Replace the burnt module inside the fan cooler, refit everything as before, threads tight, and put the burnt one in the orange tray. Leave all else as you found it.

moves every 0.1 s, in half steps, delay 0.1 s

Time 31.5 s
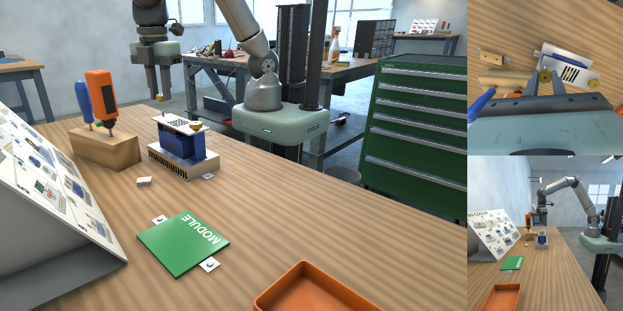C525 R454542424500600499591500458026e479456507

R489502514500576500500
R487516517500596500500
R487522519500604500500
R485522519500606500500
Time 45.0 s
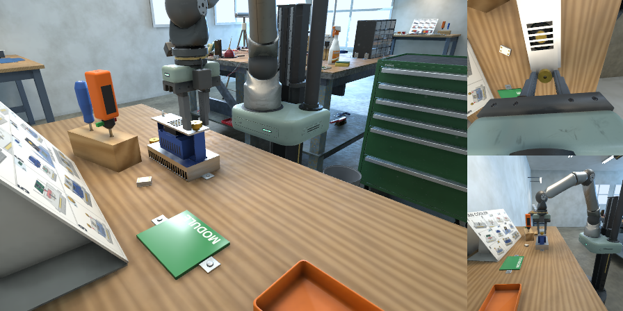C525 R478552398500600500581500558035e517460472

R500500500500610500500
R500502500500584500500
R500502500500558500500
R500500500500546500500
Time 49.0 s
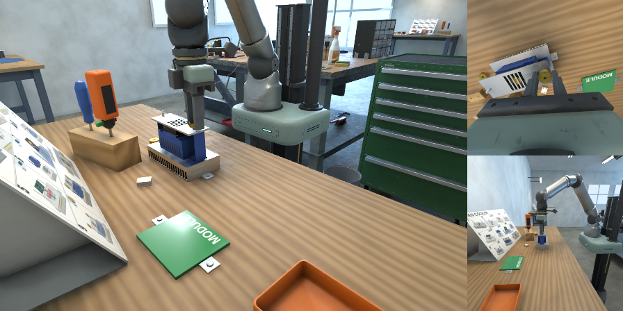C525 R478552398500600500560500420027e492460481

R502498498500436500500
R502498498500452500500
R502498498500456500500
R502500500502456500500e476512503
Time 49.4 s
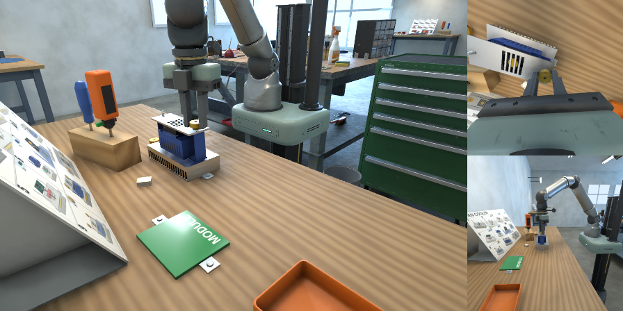C525 R478552398500600500593500464027e488461482

R502498498502468500500e466516506
R502498498500486500500
hold
hold
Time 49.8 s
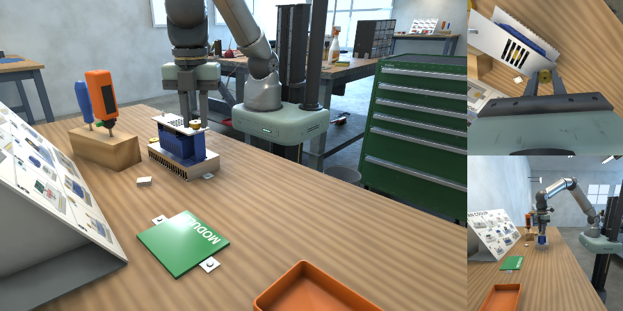C525 R478552398500600500599500487027e482464483

R500500500500500500500
hold
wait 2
R502500500500552500510
R502498498500602500508
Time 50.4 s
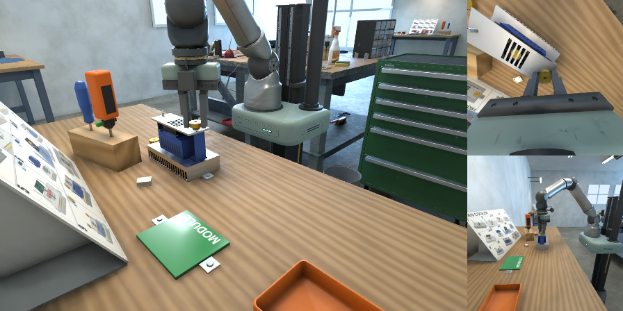C525 R478552398500600500598500482027e482464483

R502498498500616500500
R498500500500616500500
R498500502500616500500
R500500500500616500500
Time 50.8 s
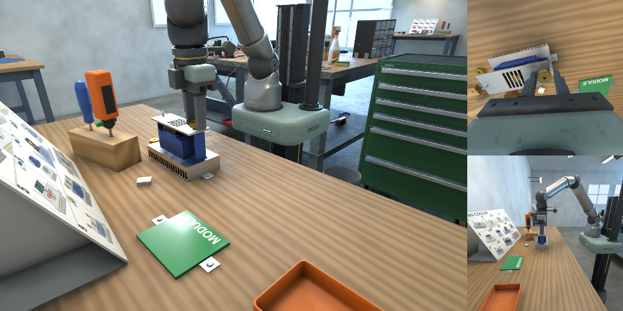C525 R478552398500600500548500412035e489461482

R500498500500616500500
R500500500500616500500
R500500500500616502500
R500500500500616502500
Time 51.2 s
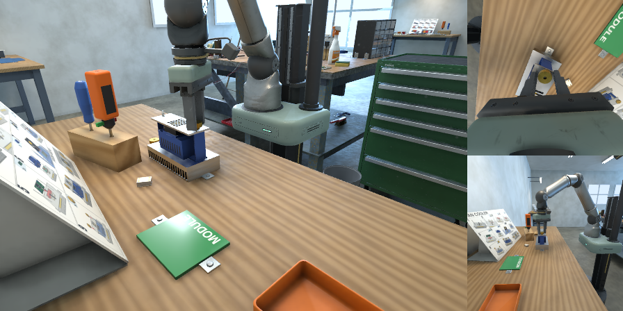C525 R478552398500600500462500408035e495460480

R500500500500616500500
R500500500500616498500
R500500500500616500500
R500500500500616500500
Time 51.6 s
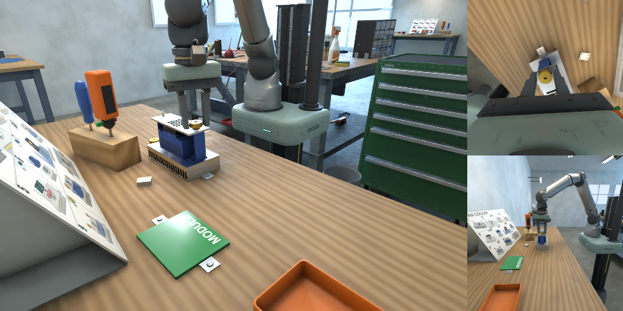C525 R478552398500600500401500483035e502459478

R500500500500616500500
R500500500500616500500
R500500500500616500500
R500500500500616500500
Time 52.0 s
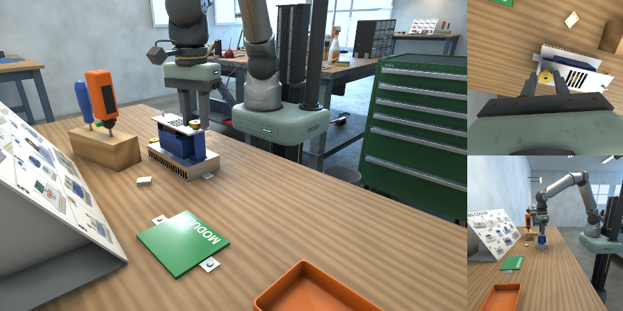C525 R478552398500600500418500558035e506458477

R500500500500616500500
R500500500500616500500
R500500500500616500500
R500500500500616500500
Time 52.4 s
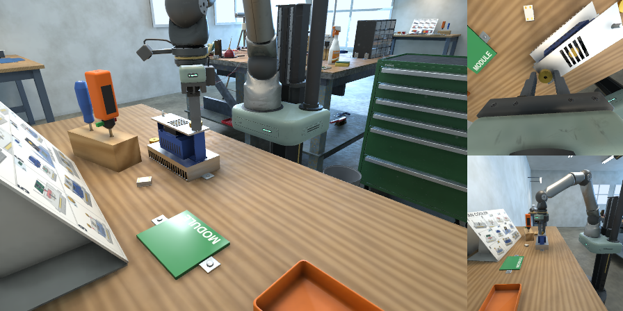C525 R478552398500600500494500600035e511459475

R500500500500616500500
R500500500500616500500
R502500500500616500500
R500500500500616500500
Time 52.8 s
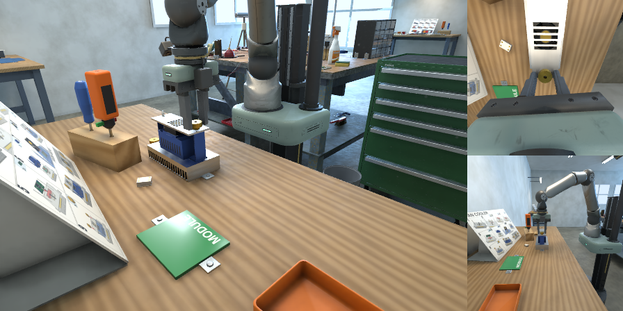C525 R478552398500600500574500567035e516459473

R500500500500616500500
R500500500500610500500
R500500500500586500500
R500502500500558502500
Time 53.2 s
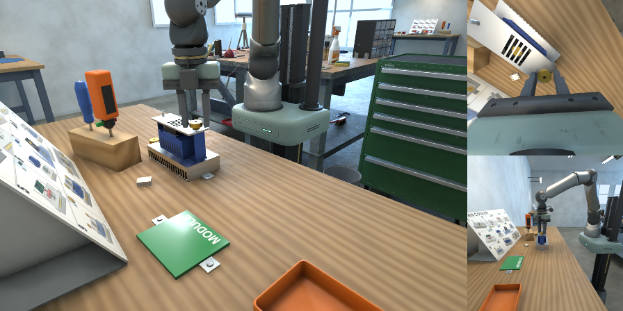C525 R478552398500600500599500489035e521460470

R500500500500546502500
R500500500500544500500e516506491
R500502500500542500500e537516480
R500500500500528500500e539518480
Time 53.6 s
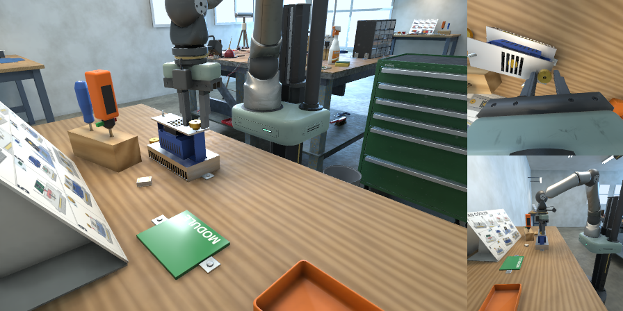C525 R478552398500600500588500453035e525462469

R502498500500510500500
hold
hold
R500502500500450500465
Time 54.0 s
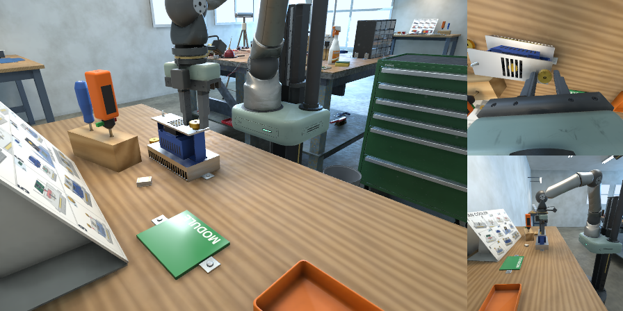C525 R478552398500600500584500446035e530464466

R500500500500400500500
R498500500500384500500
R502498498500384500500
R502498500500384500500
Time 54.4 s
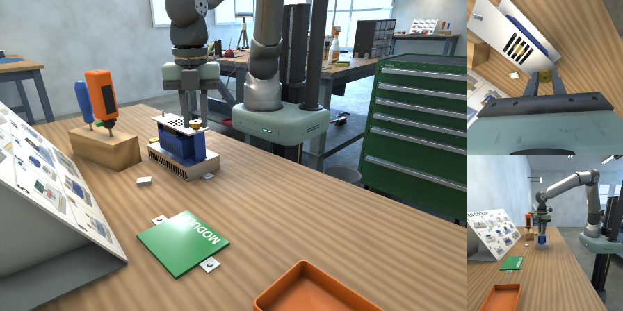C525 R478552398500600500599500514026e525462468

R502498500500384498500
R502498500500384498500
R502498498500384498500
R502498498500384500500
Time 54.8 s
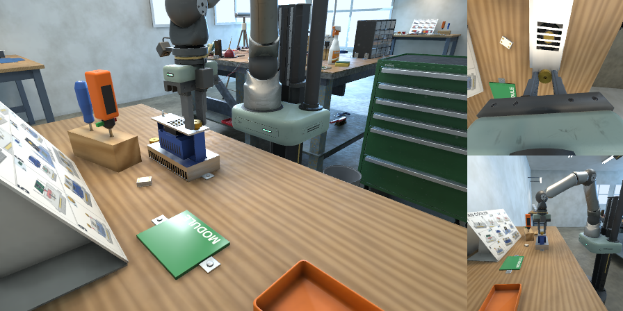C525 R478552398500600500551500586026e519460472

R502498498500384500500
R502498498500384500500
R502498498500384500500
R502498498502384500500
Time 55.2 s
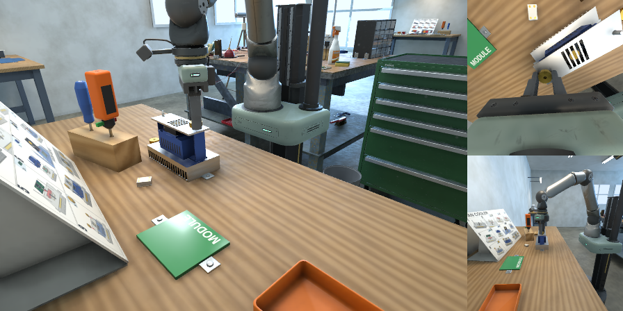C525 R478552398500600500465500594026e513459474

R502498498502384500500
R502498498500382500500
R502498498500384500500e484500505
R502498498500384500500
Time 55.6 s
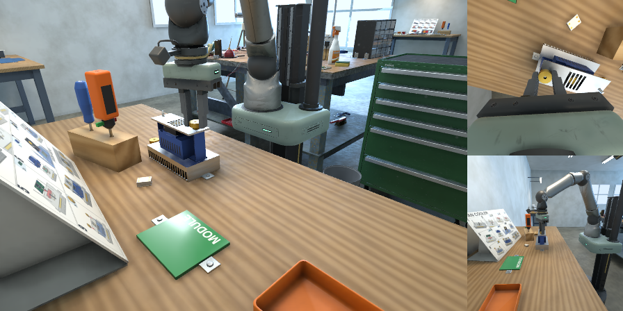C525 R478552398500600500405500531026e508458476

R502498498500384500500
R502498498500384500500
R502498498500384500500
R502498498500384500500
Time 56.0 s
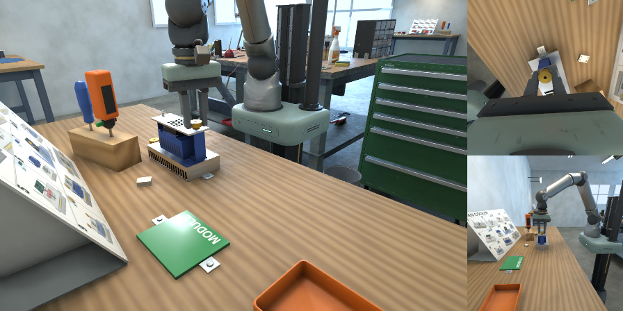C525 R478552398499600500416500445026e503458478

R502498498500384498500
R502498498500382498500
R502498498500382500500
R502498498500384500500
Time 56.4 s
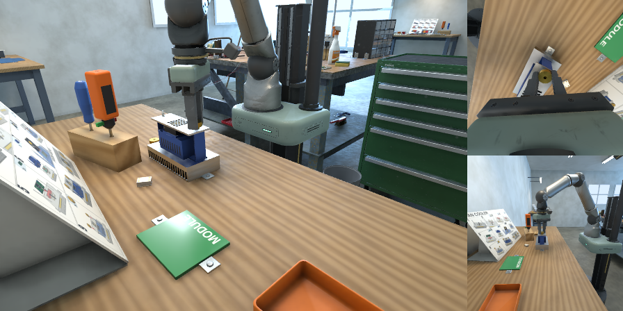C525 R478552398499600500491500400026e498459480

R502498498500384498500
R502498498500384498500
R502498498500388500500
R502498498500414500500
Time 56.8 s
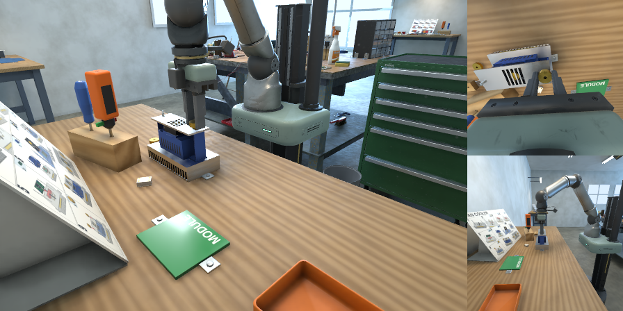C525 R478552398500600500572500430026e492460481

R502498498500442500500e492502502
R502498498500454500500
R502498498500456500500
R502500500500458500500e464514508
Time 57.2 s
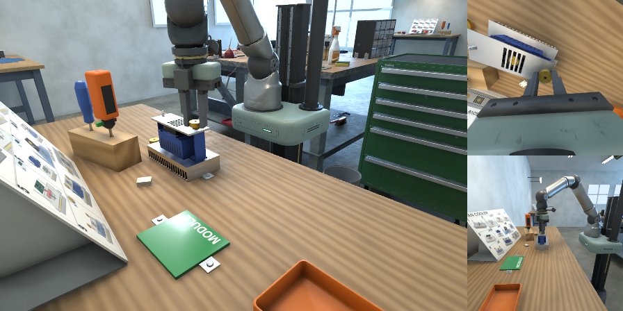C525 R478552398500600500595500470026e488461482

R502498498500472500500e458518510
R502498498500490498500
hold
hold
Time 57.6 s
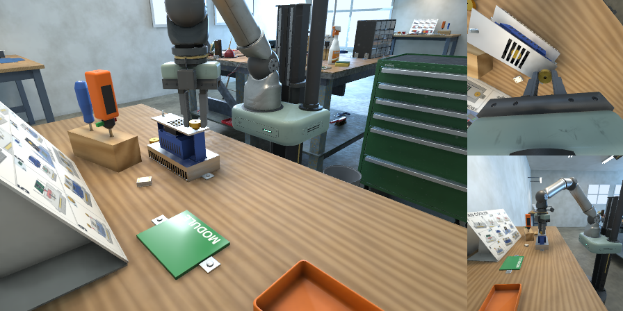C525 R478552398500600500599500487026e482464483

R500500500500500500500
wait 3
R502500500500550500510
R502498498500600500509
R502498498500616500500
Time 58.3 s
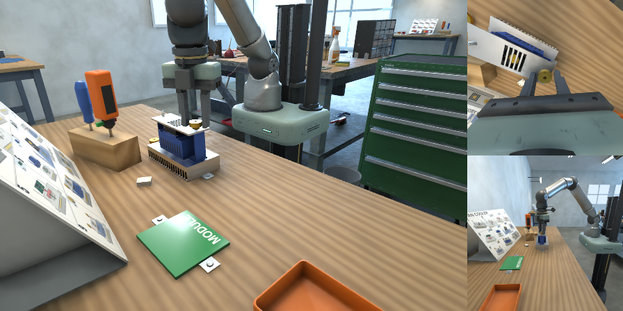C525 R478551398500600500588500452035e485463483

R498500500498616500500
R498500502500616500500
R500500500500616500500
R500500498500616500500
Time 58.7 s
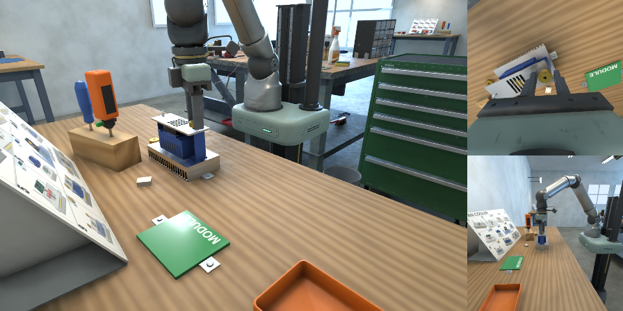C525 R478551398500600500528500404035e490461482

R500500500500616500500
R500502500500618500500
R500502502500618500500
R500500502500616500500
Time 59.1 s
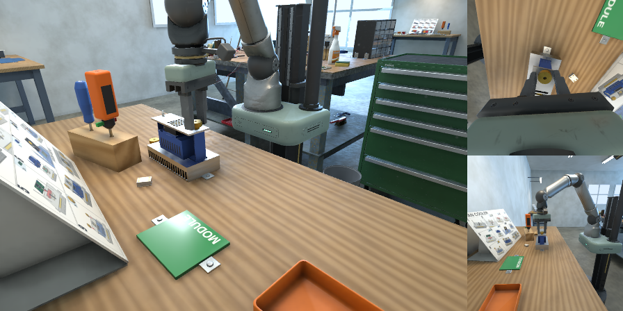C525 R478552398500600500442500419035e496459480

R500500500502616500500
R500502500502616500500
R500502500500616500500
R500500500500616500500
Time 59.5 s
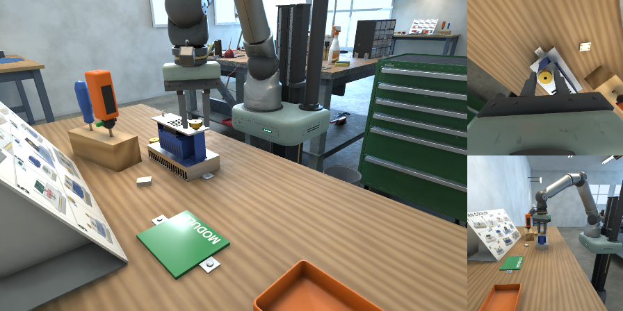C525 R478552398500600500400500495035e502459478

R500500500500616500500
R500500500500616500500
R500498500500616500500
R500500500500616500500
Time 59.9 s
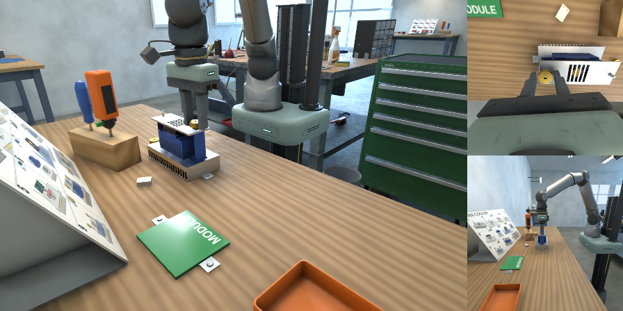C525 R478552398500600500433500575035e507458476

R500500500500616500500
R500500500500616500500
R500500500500616500500
R500500500500616500500
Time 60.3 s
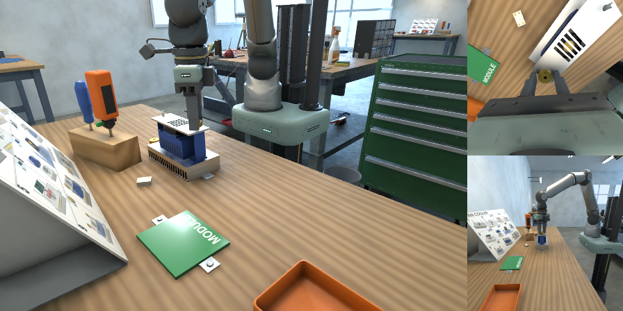C525 R478552398500600500516500599035e512459474

R500500500500616500500
R500502500500616500500
R500502500500616500500
R500500500500616500500
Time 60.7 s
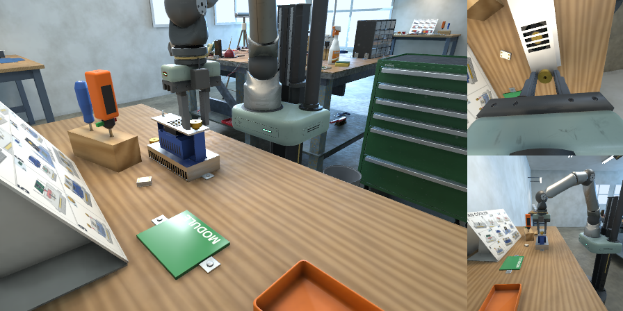C525 R478552398500600500587500549035e517459472

R502500500500610500500
R502500500502586500500
R500500500502558500500
R498500500500546500500
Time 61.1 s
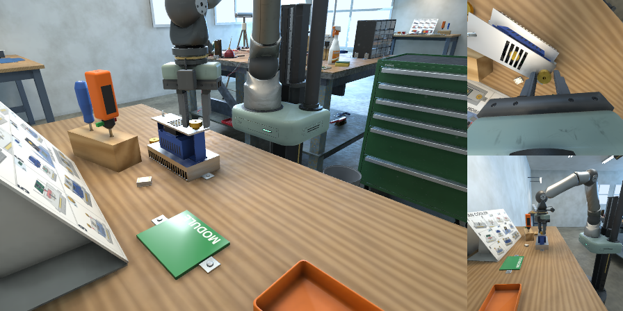C525 R478552398500600500597500478035e522461470

R500500500500544500500e518506493
R500502500500542500500e541516480
R500500498500528502500e541518480
hold
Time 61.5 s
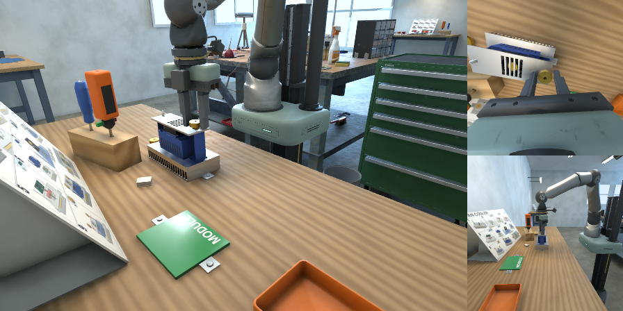C525 R478552398500600500585500448035e527463467

R498500502500502500500
hold
R502500500500496500465
R500500500500458500500
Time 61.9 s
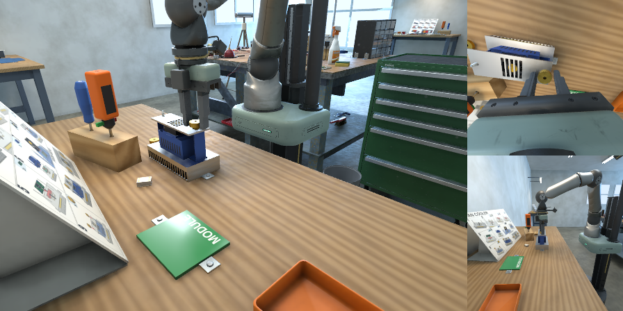C525 R478552398500600500584500446035e529464466

R502500498500412500500
R502500498500388500500
R502500498500384498500
R502500498500384498500
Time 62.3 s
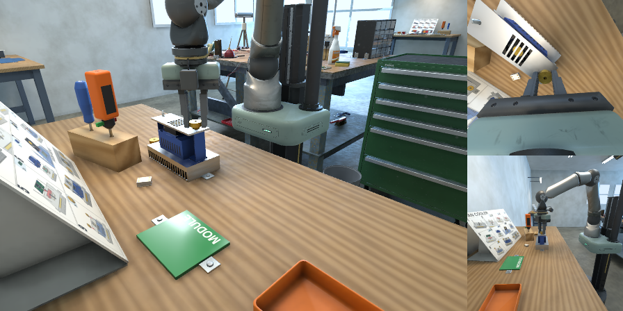C525 R478552398500600500600500509026e525462468

R502500498500382500500
R502500498500382498500
R502500498500384498500
R502500498500384498500
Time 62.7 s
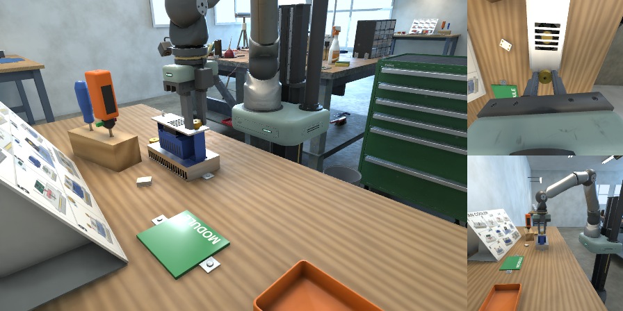C525 R478552398500600500555500583026e519460471

R502500498500382498500
R502498498500382498500
R502498500500384500500e482496507
R502498500500384500500
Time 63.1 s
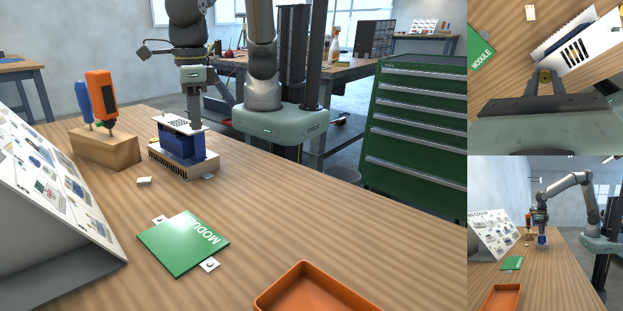C525 R478552398500600500469500595026e513459474

R502498500500384500500
R502498500500384498500
R502498500500384500500
R502498500500382500500
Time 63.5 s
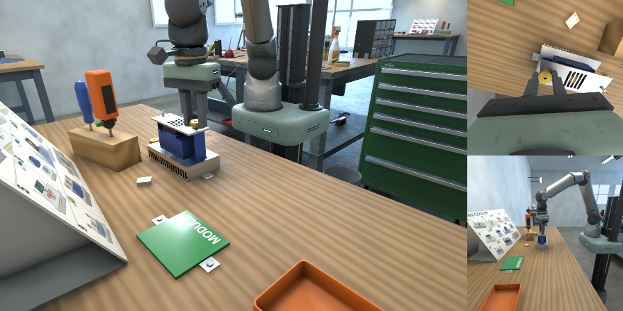C525 R478552398500600500406500535026e509458476

R502498500500382500500
R502498500500384500500
R502498500500384500500
R502498500500384500500
